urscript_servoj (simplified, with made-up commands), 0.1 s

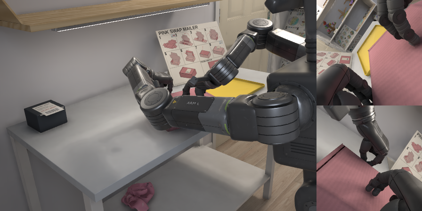R joints 114 14 -101 118 52 -103 118, 486 -17 84, 25 -8 -96, 93 -27 27, 73, tips 15 1 124, 24 89 126, 7 89 125, -10 40 66, -21 39 60. L joints 89 8 -62 45 110 -70 -80, 651 -42 65, 19 -32 -93, 22 94 -28, 0, tips 15 -42 124, 24 -50 125, 6 -50 125, -10 -41 60, -22 -40 54. Torso joints 170. Base. Camera -207 835 549, 66 -64 -39, -71 -70 -5
right: servoj([1.9912, 0.2388, -1.7712, 2.0611, 0.9148, -1.8012, 2.0679])
right: rq_move(62)
right: set_thumb([0.015, 0.001, 0.124])
right: set_index([0.024, 0.089, 0.126])
right: set_middle([0.007, 0.089, 0.125])
right: set_ring([-0.010, 0.040, 0.066])
right: set_little([-0.021, 0.039, 0.060])
left: servoj([1.5520, 0.1479, -1.0888, 0.7769, 1.9278, -1.2227, -1.3998])
left: rq_move(255)
left: set_thumb([0.015, -0.042, 0.124])
left: set_index([0.024, -0.050, 0.125])
left: set_middle([0.006, -0.050, 0.125])
left: set_ring([-0.010, -0.041, 0.060])
left: set_little([-0.022, -0.040, 0.054])
set_torso([0.170])
set_base([0.000, 0.000, 0.0000])

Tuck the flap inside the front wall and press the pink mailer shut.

right: servoj([1.9953, 0.2296, -1.7946, 2.0634, 0.8975, -1.8005, 2.0851])
right: rq_move(67)
right: set_thumb([0.015, 0.004, 0.124])
left: servoj([1.5537, 0.1470, -1.0881, 0.7744, 1.9283, -1.2237, -1.4005])
left: set_thumb([0.015, -0.044, 0.123])
left: set_index([0.023, -0.048, 0.125])
left: set_middle([0.005, -0.049, 0.125])
left: set_ring([-0.011, -0.042, 0.060])
left: set_little([-0.021, -0.040, 0.055])
set_base([0.000, 0.000, -0.0003])
